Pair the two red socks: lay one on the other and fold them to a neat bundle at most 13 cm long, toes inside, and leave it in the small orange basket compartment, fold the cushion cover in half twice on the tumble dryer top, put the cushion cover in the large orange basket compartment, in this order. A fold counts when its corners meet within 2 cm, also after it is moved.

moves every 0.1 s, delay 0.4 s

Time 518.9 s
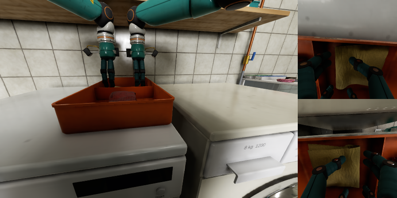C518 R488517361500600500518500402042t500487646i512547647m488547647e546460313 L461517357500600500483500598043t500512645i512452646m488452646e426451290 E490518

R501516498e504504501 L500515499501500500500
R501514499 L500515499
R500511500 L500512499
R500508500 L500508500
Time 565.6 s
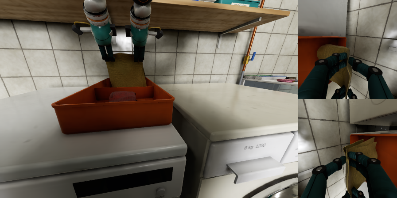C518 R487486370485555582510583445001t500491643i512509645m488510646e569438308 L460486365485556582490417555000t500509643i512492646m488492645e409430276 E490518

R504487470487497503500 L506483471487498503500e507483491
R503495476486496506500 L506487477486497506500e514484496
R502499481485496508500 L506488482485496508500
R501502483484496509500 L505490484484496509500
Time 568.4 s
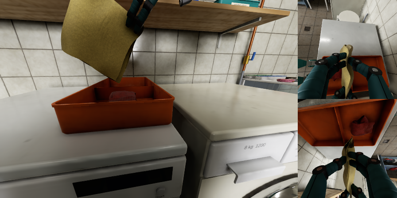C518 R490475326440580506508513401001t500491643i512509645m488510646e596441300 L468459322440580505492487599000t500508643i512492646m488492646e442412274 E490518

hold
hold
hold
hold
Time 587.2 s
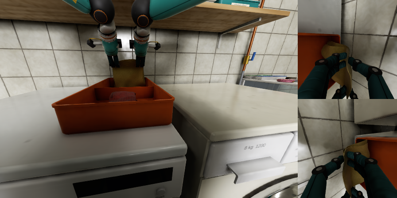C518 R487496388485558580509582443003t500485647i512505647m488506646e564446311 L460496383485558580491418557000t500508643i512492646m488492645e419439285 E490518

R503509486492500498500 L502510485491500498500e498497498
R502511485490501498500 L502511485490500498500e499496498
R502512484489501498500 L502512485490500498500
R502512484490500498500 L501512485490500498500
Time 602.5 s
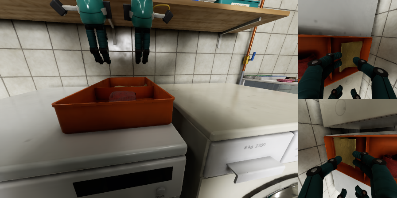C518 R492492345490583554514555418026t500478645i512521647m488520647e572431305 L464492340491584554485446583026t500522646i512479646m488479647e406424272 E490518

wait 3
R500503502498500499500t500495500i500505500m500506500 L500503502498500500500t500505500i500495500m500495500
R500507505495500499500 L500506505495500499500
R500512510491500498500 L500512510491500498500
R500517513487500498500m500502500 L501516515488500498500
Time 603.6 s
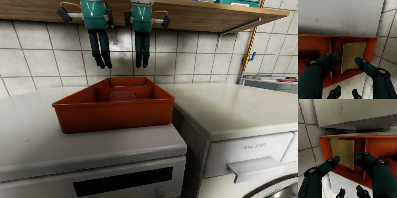C518 R492497348492590543516543411036t500473645i512525647m488526647e570435307 L465498344493590542484457589036t500527646i512474646m488475647e409429276 E490518

R500526512488500498500e484518505 L500526513488500498500
R500528510490500498500e484518504 L500528511490500498500
R500529507493500499500e486519505 L500529508493500499500
R500528504496500500500 L500528505496500499500
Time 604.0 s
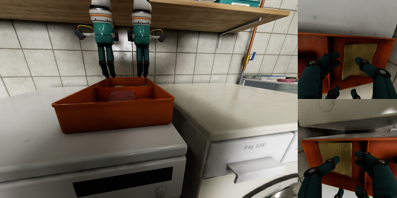C518 R492507355496598521517521404036t500473645i512526647m488526647e563444311 L465508351497598520482479596036t500527646i512474646m488474647e416439284 E490518

R500522502 L500522502
R500515501500500500500 L500515501
R500510499 L499510499
R500506499 L499506500
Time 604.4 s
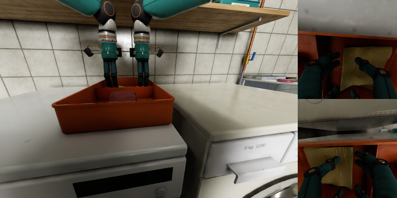C518 R492520358498600509517509402036t500473645i512526647m488526647e557452313 L465521354499600508482492598036t500527646i512474646m488474647e421449289 E490518

R500502500
hold
hold
R500503500 L500503500
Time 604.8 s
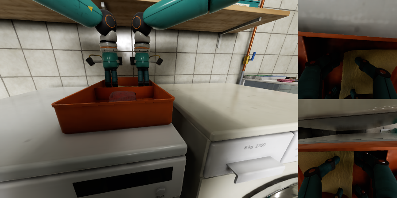C518 R492525358498600509517509402036t500473645i512526647m488526647e557455313 L464525354499600509482491598036t500527646i512474646m488474647e421451289 E490518

R500505501 L500505500
Ri500501500 Li500500501
L500505501m500499500
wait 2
Lm500498501
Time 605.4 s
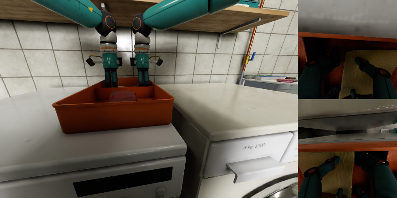C518 R492525358498600509517509402036t500473645i512525646m488526646e556455314 L464526354499600509482491598035t500527646i512475646m488475646e421451290 E490518

R500504501t500505500i500496500m500495500 L500504501t500495500i500504501m500504501
R500503502 L500503502
R499502503i500495500 L500502503t500495500m500505500
R499502504t500505500i500495500m500495500 L499503505t500495500i500505500m500506500
R499502504t500505500i500495500m500495500 L499503506t500495500m500506500
R499502504t500505500i500495500m500495500 L499503505t500495500m500506500
R499502504t500505500i500495500m500495500 L499503505t500495500i500506500m500506500
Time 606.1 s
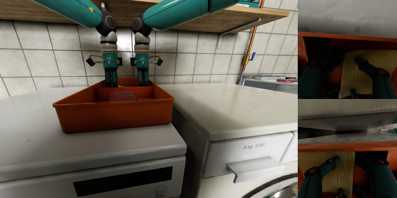C518 R492525358498600509517509402030t500475646i512523646m488523647e556455314 L464525354499600508482492598031t500524646i512475647m488476647e422451290 E490518

R499502503t500505500i500495500m500495500 L499503505t500495500i500506500m500506500
R500502503t500505500i500495500m500495500 L498503505t500495500i500506500m500506500
R500502504t500505500i500494500m500495500 L498503505t500495500i500507500m500506500
R499503504t500506500i500494500m500494500 L499503505t500495500i500507499m500506499
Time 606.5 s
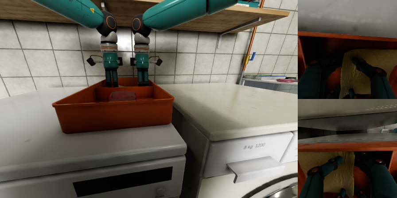C518 R492525360498600509517509402020t500480645i512518647m488518647e555456314 L464525355499600508482492598022t500518646i512476647m488483647e423452290 E490518

R499503505i500493499m500494499 L499503505t500494500i500507499m500507499
R499503505t500501499i500498499m500493499 L499503505t500494500i500507499m500507499
Rt500507497i500493497m500493497 L499503504t500494500i500506500m500503499
R500504503t500518492i500485494m500485494 Lt500494499i500505500
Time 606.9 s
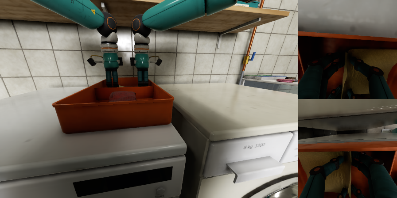C518 R492525361498600509518509402014t500484646i512516648m488515647e554456314 L464525357499600508482492598012t500513646i512479648m488489647e424453291 E490518

Rt500527486i500477490m500478489 Lt500498499i500506500
Rt500526485i500477489m500477488 Li500507500
Rm500477489 L499504502i500507499m500504498
R501501502501500500500 L499502502501500501500t500492497i500505498m500508497
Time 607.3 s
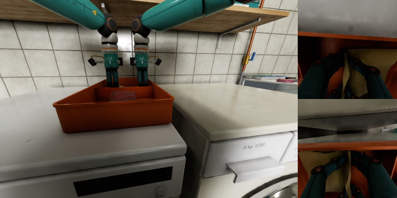C518 R491525362498600509518509402009t500487645i512514647m488513647e553457314 L464525358499600509482491598005t500508647i512486647m488488648e424453291 E490518

R501497503503501500500 L499498503503500501500t500482491i500513494m500516494
R500491504505501501500 L498492503506501501500t500473484i500520490m500523489
R500485503508501501500e509485498 L499484502509501501500t500471482i500523488m500524488
R500483501509501501500t500523487e510482497 L498482501509500502500
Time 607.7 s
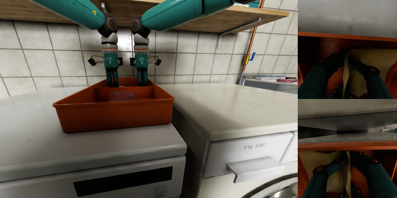C518 R491525362498600509518509402002t500492643i512511646m488511646e553456314 L464525358499600509482491598004t500509646i512488648m488487648e424453291 E490518

R500487501507501501500 L498487500507500502500i500522489
R500493501504501501500 L499493501
R501497502 L499497501501500500500
hold
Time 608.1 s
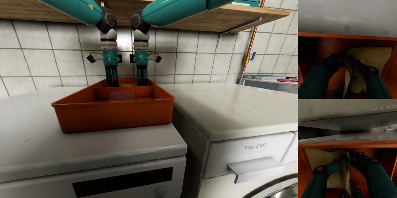C518 R491520363497598519516519403001t500492643i512510646m488510646e557451313 L464520359497598519484481597000t500506645i512489647m488490647e420447288 E490518

hold
hold
L499501500
L499501500500500500500
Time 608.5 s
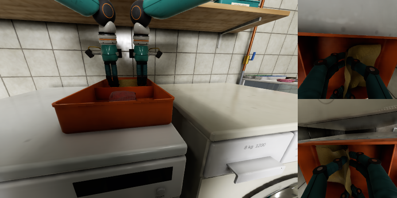C518 R491517363496597524515524404001t500492644i512510646m488510646e558449312 L463517359496597524484476596000t500506645i512489647m488490647e419446288 E490518

R500498501501500500500 L499498501501500500500
R499493503504500500500 L498494502504500501500
R499486506508499501500 L497486505508499502500e497487496
R498479510512499502500 L496479508512499502500e496483494
R497473512515500503500 L496473510514499502500e495479491
R497471513516500503500t500523486 L495471511516499503500e494480490
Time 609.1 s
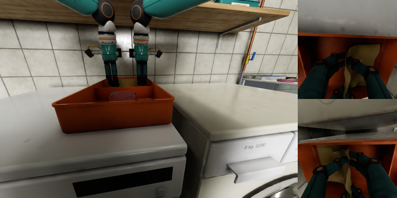C518 R491515364496596527515527405001t500492644i512510646m488510646e558448312 L463516360496596527485473595000t500506645i512489647m488490647e419445287 E490518

R497468512516500502500 L494468510516499503500
R496466510516500502500 L494466509515499503500
R496465507514500502500 L494465506514499503500
R497464503512500502500 L495465502512499502500
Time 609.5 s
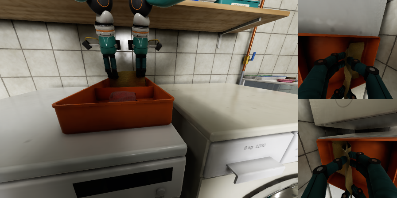C518 R489505369492589546515546413001t500491644i512510646m488510646e561442310 L462505365492588546485453587000t500506645i512489647m488490647e417436283 E490518

R498464495508500502500 L496465494508499501500
R499466485e505480491 L497466485502500501500
R500469477497500499500 L498469477497500500500
R500472470492500498500 L499473470492500499500e493482484
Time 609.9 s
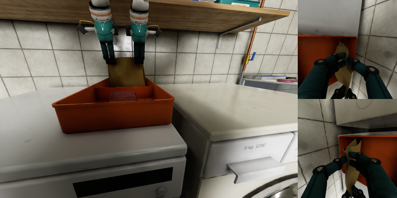C518 R487489373489577563514564424001t500491644i512509645m488510646e563436308 L460489368489577563487436575000t500506645i512489647m488490647e413429279 E490518

R501478466488500498500 L500479466488500498500
R503485464485500498500 L501485464485500498500
R504490463483500497500 L503490463483500497500
R504492462482500497500 L503492462482500497500
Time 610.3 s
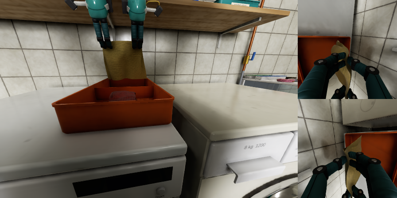C518 R487475363489578561514562423001t500491644i512509645m488510646e565428304 L459476359489578561487438577000t500506645i512489647m488490647e410422272 E490518

R503493463482500497500e497493496 L503493462482500497500
R503494464483500497500e496493496 L503494464483500497500
R503495471486500497500e496496498 L502495471486500498500
R503496480490500498500e497497499 L501497480489500499500
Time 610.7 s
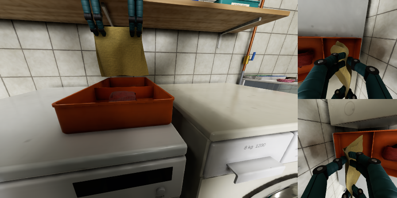C518 R488470347492591542516542411001t500491644i512509645m488510646e565424302 L460471342493591542484458589000t500506645i512489647m488490647e408418268 E490518

R502498489494500499500e498499500 L501498489493500499500
R501500495497500499500
hold
hold
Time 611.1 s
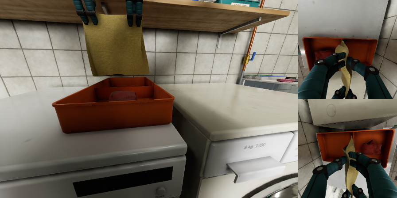C518 R489468334496597523517524404001t500492644i512510646m488510646e564422301 L462469330496597523483476596000t500506645i512489647m488490647e407417267 E490518

L500500499
hold
R500500500
hold
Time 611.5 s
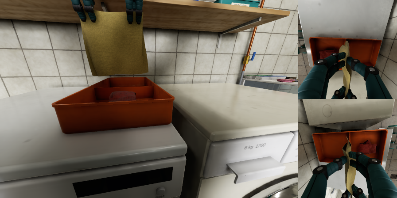C518 R489468333496598521517521404001t500492644i512510646m488510646e563422301 L462469328497598521483479596000t500506645i512489647m488490647e407417267 E490518

hold
hold
hold
hold
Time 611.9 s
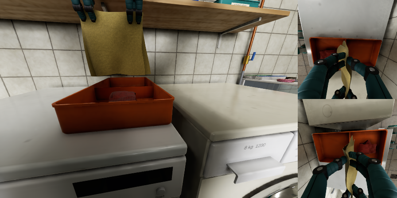C518 R489468333496598521517521404001t500492644i512510646m488510646e563422301 L462469328496598521483479596000t500506645i512489647m488490647e407417267 E490518

hold
hold
hold
hold
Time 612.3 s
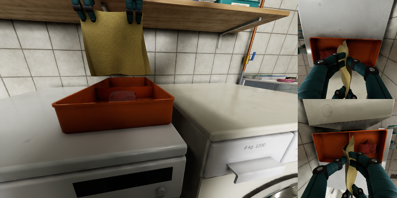C518 R489468333496598521517521404001t500492644i512510646m488510646e563422301 L462469328496598521483479596000t500506645i512489647m488490647e407417267 E490518

hold
hold
hold
hold
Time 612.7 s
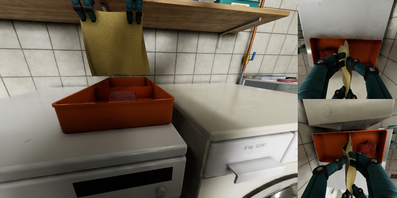C518 R489468333496598521517521404001t500492644i512510646m488510646e563422301 L462469328496598521483479596000t500506645i512489647m488490647e407417267 E490518

hold
hold
hold
B500502500
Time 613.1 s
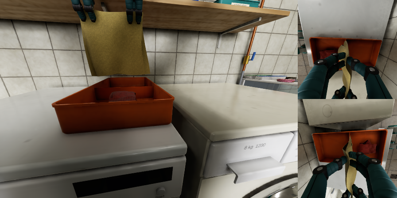C518 R489468333496598521517521404001t500492644i512510646m488510646e563422301 L462469328496598521483479596000t500506645i512489647m488490647e407417267 E490518

B499506500
B498511500
B498516500
B498520500
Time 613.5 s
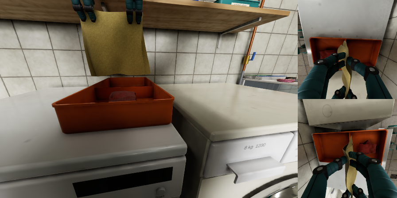C518 R489468333496598521517521404001t500492644i512510646m488510646e563422301 L462469328496598521483479596000t500506645i512489647m488490647e407417267 E490518

B497524500
B497528500
B496531500
B496533500
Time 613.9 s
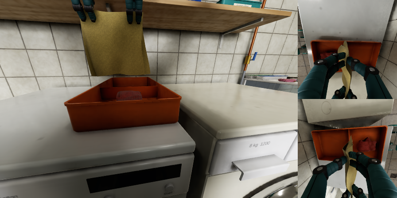C518 R489468333496598521517521404001t500492644i512510646m488510646e563422301 L462469328496598521483479596000t500506645i512489647m488490647e407417267 E490518

B496534500
B496535500
B495536500
B495537501
